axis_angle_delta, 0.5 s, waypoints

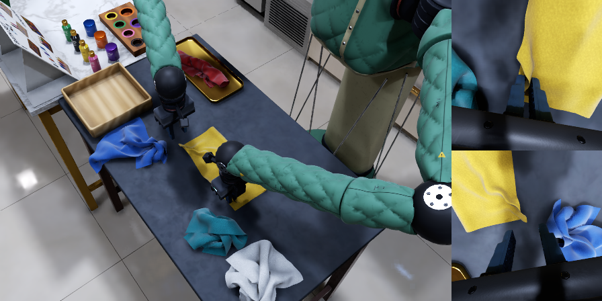R 708 -45 99, 0 0 -100, 99 12 0, 35. L 662 197 17, 0 0 -100, -99 -11 0, 8. Base. Camera 992 712 1104, -30 -50 -81, -86 51 0

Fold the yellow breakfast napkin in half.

right position: 0.0 0.0 0.0
left position: 0.0 0.0 0.0; rotation: -0.78 0.62 0.01 0.1; gripper: 0.3
base: 0.0 0.0 0.0
